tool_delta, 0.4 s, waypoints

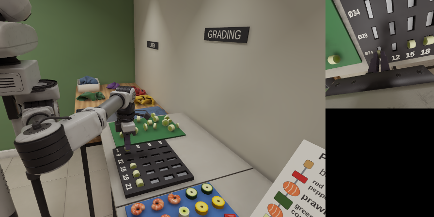R -136 440 699, 0 100 0, 37 0 -93, 7. Base. Camera 492, 1 36 93, 100 -3 0

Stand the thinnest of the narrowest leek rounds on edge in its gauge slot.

R500500520501500500498 B500500500
